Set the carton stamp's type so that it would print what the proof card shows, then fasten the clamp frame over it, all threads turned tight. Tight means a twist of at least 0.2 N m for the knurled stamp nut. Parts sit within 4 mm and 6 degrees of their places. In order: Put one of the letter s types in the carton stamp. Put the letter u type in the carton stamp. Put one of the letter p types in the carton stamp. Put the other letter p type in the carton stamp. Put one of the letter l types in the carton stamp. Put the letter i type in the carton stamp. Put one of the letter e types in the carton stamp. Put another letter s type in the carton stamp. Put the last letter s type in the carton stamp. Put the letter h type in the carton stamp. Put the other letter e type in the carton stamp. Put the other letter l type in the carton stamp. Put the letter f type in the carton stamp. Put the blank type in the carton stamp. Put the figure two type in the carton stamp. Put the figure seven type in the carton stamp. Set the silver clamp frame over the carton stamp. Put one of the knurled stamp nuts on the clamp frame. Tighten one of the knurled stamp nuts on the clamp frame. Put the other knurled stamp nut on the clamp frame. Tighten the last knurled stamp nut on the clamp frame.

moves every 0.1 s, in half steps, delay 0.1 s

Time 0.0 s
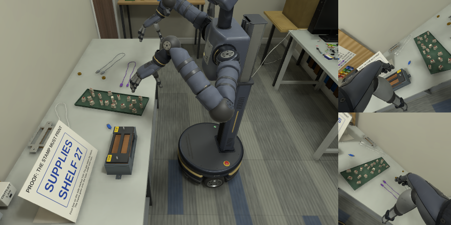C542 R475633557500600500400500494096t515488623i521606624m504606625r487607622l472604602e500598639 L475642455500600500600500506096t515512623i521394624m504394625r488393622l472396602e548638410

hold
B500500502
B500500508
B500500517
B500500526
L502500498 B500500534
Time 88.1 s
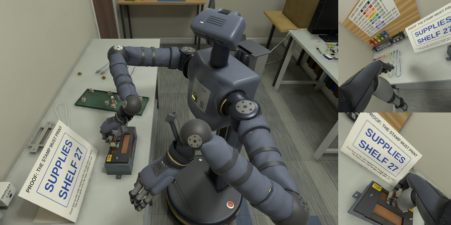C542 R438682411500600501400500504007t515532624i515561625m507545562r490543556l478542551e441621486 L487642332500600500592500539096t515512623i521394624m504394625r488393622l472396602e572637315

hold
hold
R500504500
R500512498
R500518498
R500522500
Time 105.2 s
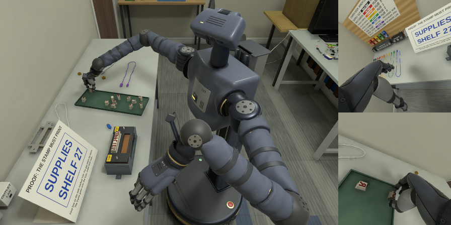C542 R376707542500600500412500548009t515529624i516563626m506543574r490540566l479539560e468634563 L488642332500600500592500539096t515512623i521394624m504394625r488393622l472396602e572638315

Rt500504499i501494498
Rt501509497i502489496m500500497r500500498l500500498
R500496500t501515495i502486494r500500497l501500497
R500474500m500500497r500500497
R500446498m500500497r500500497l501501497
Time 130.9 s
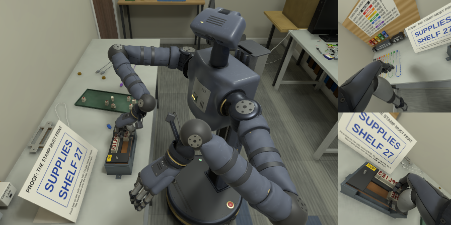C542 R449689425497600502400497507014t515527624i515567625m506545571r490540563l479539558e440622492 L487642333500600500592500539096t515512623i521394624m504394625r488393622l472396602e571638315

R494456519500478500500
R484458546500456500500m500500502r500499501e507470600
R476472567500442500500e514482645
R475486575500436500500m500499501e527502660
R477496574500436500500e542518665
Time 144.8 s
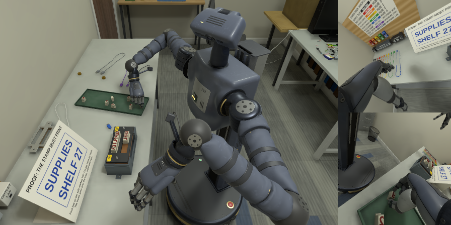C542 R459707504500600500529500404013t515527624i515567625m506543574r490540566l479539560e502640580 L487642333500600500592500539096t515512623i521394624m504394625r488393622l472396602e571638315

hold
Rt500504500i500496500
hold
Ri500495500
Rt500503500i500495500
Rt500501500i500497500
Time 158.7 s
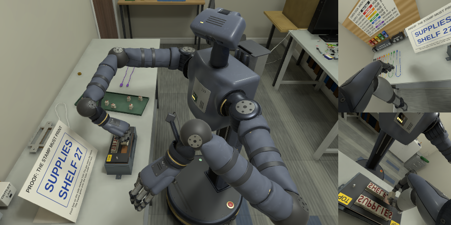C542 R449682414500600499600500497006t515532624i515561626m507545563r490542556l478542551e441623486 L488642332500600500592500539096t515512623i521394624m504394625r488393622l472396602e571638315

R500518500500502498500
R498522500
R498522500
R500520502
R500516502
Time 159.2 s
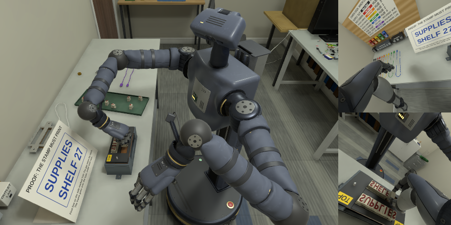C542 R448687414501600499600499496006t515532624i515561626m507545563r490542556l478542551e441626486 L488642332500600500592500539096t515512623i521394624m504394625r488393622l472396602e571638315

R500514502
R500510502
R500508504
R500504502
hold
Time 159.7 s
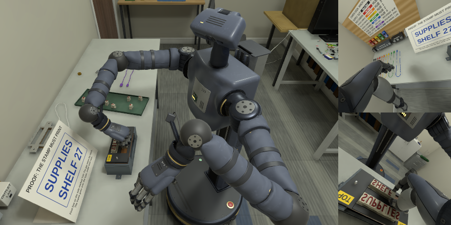C542 R449690414501600499600499496006t515532624i515561626m507545563r490542556l478542551e441628486 L488642332500600500592500539096t515512623i521394624m504394625r488393622l472396602e571638315

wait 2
Rt502510497i502489497r500501500
Rt501503499i501496499
Rt500499500i500501500r500499500
Rt500498500i500502500r500499500
Rt500497500i499503500
Rt500496500i499504500
Rt500498500m500500501r500500501l500500501
Rm500499505r500499502l501498503
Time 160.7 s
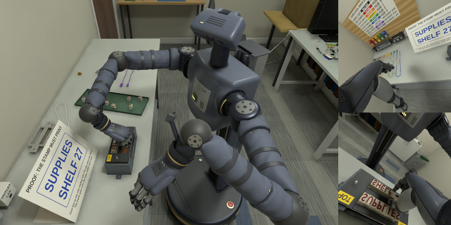C542 R448690414501600499600499496014t515527624i515566626m507545563r490542556l478542550e441628486 L488642332500600500592500539096t515512623i521394624m504394625r488393622l472396602e571638315

Rm500499504r500499506l501498505
Rm500499507l501497504
R500498500l500499505
R500494500m499501504r500500502
R500486500m499501503r500500502l500501503
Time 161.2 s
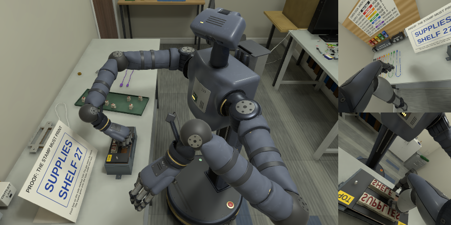C542 R448690414501600499600499496014t515527624i515567626m507543571r490540562l478539557e441628486 L488642332500600500592500539096t515512623i521394624m504394625r488393622l472396602e571638315

R500472502r500500502l501500502e503476506
R501458510500502500500m500500502r500500502
R504456548500510500500m500500502r500500502
R506464590500516500500
R507478622500522500500e503480638 L498498504
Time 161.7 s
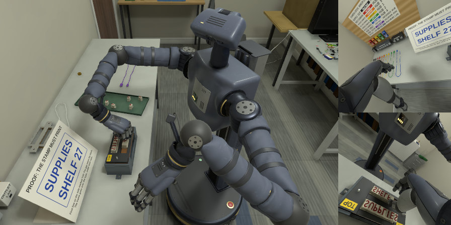C542 R449682421501600500600499491014t515527624i515567626m506544574r490540565l479539560e440623492 L488642332500600500592500539096t515512623i521394624m504394625r488393622l472396602e571638315

R509492634500524500500e516486647
R511500638500526500500e530498652
R513500635502528498500e546502652 L502500498
R511500634502528498500e560510645
R511500636502528500500e576520642
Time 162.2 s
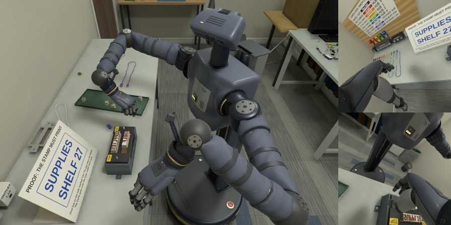C542 R452680456500600499595499468014t515527624i515567626m506544574r490540566l479539560e446620531 L487642332500600500592500539096t515512623i521394624m504394625r488393622l472396602e571638315

R511500638502528500500e589526632
R511500638502528498500e602534623 L500500502
R509502636502528498500e611542608
R509506636502528500500
R508518632502526500500
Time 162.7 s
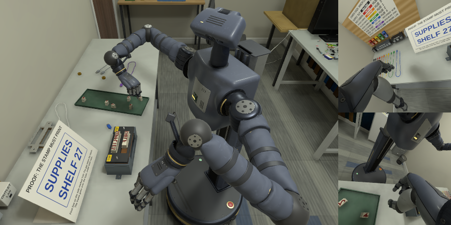C542 R454680492500600499583499444014t515527624i515567626m506544574r490540566l479539560e471628565 L488642333500600500592500539096t515512623i521394624m504394625r488393622l472396602e572638315

R510534626502524500500
R506558604502522500500
R503576578502518500500
R502574542502512500500e535518509 L500500498
R500558518502508500500e512510503 L498500498
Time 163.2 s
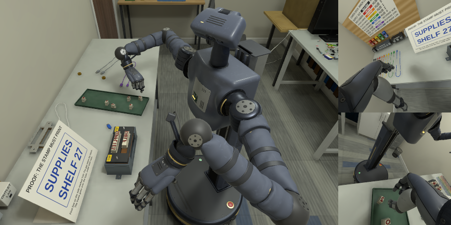C542 R456694519500600499570499429014t515527624i515567626m506544574r490540566l479539560e498639579 L488642333500600500592500539096t515512623i521394624m504394625r488393622l472396602e571638315

R498532504
hold
hold
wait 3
L502500500
R500510500500498500500
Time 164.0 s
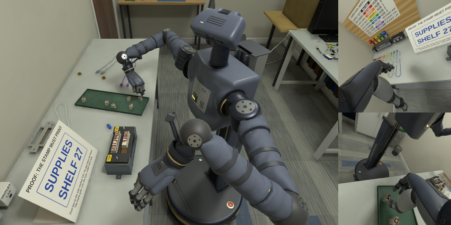C542 R456699520500600500569500427014t515527624i515567626m506544574r490540566l479539560e499640580 L487642333500600500592500539096t515512623i521394624m504394625r488393622l472396602e571638315

R500526502500496500500
R500536502500496500500
R500536502
R500526500
hold
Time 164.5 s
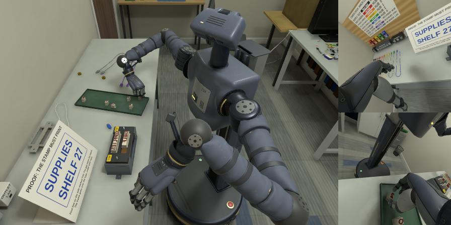C542 R456706520500600500570500429014t515527624i515567626m506544574r490540566l479539560e497639579 L488642333500600500592500539096t515512623i521394624m504394625r488393622l472396602e572638315

hold
L500500500
hold
Rt500505500i501492500
hold
Rt500505500i501492499
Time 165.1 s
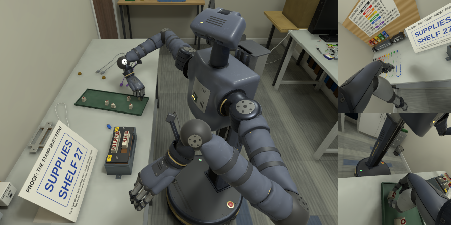C542 R456707520500600500570500429010t515529624i515563626m506544574r490540566l479539560e497639579 L488642332500600500592500539096t515512623i521394624m504394625r488393622l472396602e571638315

Rt500502499
Rt501508498i501491497m500500498r500500499l500500499
Rt501513496i502486495m500500497r500500497l500500497
R500488500t502516496i503485495m500500497l501500497
R500464500t502516495m500500497r500500497
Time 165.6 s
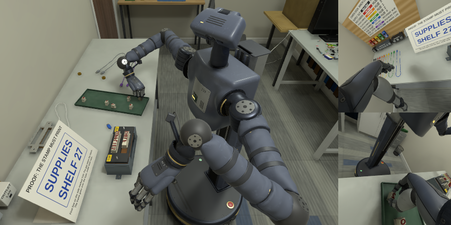C542 R456707520500600500570500429007t515530624i516560626m506544572r490540564l479539558e497639579 L488642333500600500592500539096t515512623i521394624m504394625r488393622l472396602e571638315

R500436496500508500500m500500497r500500497l501501497
R497414488500524500500i501485495m500500497
R489408467500540500500t502514496m500500497r500500497l500500498
R480416440500552498500m500500497r500501497l500500498
R470436418500558498500e477498494
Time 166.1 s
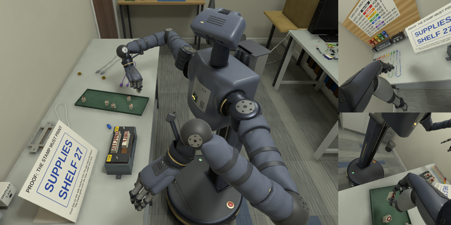C542 R455688515499600500554500416006t515531624i515560626m506544568r490540560l479540554e501640580 L488641333500600500592500539096t515512623i521394624m504394625r488393622l472396602e571638315

R465460407500560498500m500500497r500501498l500501498e465496489
R465478403500562500500
R467490405500562500500
R471498406498560500500t501514496m500501498r499501499l500501499 L500500500
R475502406498560502500
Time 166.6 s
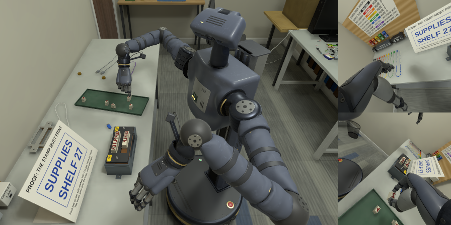C542 R446680491501600501501501400007t515531624i515560626m506544564r490541557l479541552e492637577 L488642333500600500592500539096t515512623i521394624m504394625r488393622l472396602e571638315

R479502406500560502500
R483500405500558502500
R487500407498558502500
R493502406498558502500
R497502406500558500500e403456411
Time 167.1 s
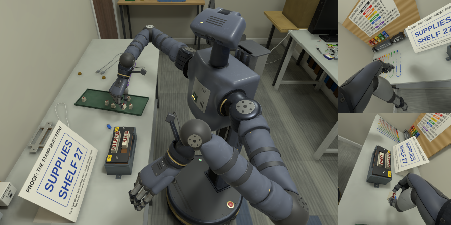C542 R441680466501600501449501414007t515531624i515560626m506545563r490542556l478541551e473629567 L487642332500600500592500539096t515512623i521394624m504394625r488393622l472396602e571638315

R501502403500558500500e401450387
R505500399498560502500e404456360
R510500397498562502500
R516500396500562502500 L502500500
R520500394500562500500
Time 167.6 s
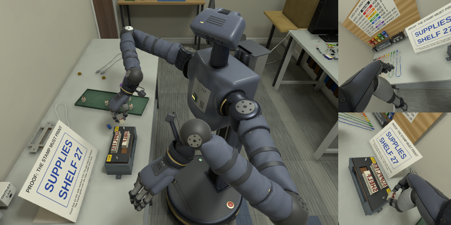C542 R442680440500600500412500453007t515531624i515560626m506545563r490542556l478541551e448618535 L487642332500600500592500539096t515512623i521394624m504394625r488393622l472396602e571638315

R522500391500558500500e473484316
R522500395500554500500e494492326 L500500500
R520504410500544502500e507498357
R514512434500530500500
R509516463500516500500
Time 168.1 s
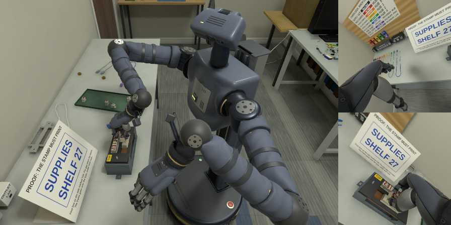C542 R448680414500600501400500498007t515531624i515560626m506545563r490542556l478541551e442615490 L488642332500600500592500539096t515512623i521394624m504394625r488393622l472396602e571638315

R503510486
hold
hold
hold
hold
R498504500500502502500
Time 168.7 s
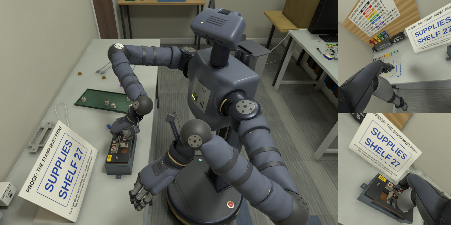C542 R448682410500600500400500503007t515531624i515560626m506545563r490542556l478541551e443617482 L488642332500600500592500539096t515512623i521394624m504394625r488393622l472396602e571638315

R498508500500504504500
R498514502
R500520502
R500522500
R500520500
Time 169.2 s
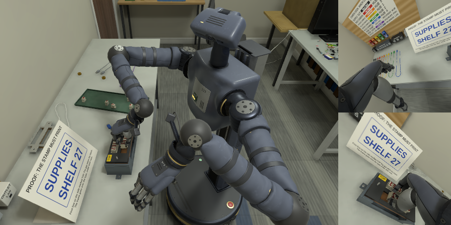C542 R448686411498600501400498505007t515531624i515560626m506545563r490542556l478541551e443618481 L488642332500600500592500539096t515512623i521394624m504394625r488393622l472396602e571638315

R500516502
R500514504
R500510504
R500508502
hold
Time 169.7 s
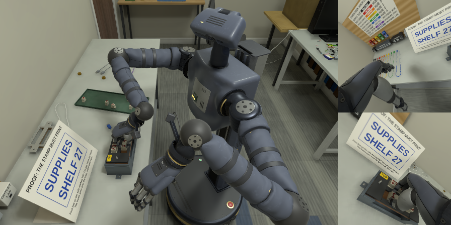C542 R448690411498600501400498505007t515531624i515560626m506545563r490542556l478541551e442621481 L488642332500600500592500539096t515512623i521394624m504394625r488393622l472396602e571638315

R500502502
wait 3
Rt500507498i501492498
Rt499500500i500499500
Rt500498500i500501500
Rt500497500i500503500
Rt500497500i499504500
Rt500497500i499506500m500500502r500500502l500499501
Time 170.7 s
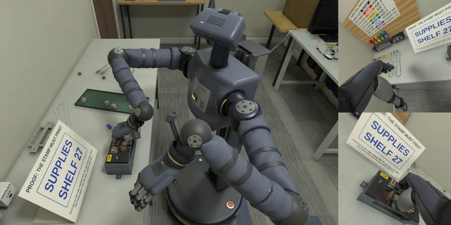C542 R448690411498600501400498505011t515528624i515562626m506545563r490542556l478541551e442621481 L487642332500600500592500539096t515512623i521394624m504394625r488393622l472396602e571638315

Rt500499500i500504499m500498506r500500504l500499504
Rm500499504r500499503l500499503
Rt500501500m500499506r500498506l501499505
Ri500499500m500500505r500499505l501499504
R500496500i500499500m500500505r500500505l501499504
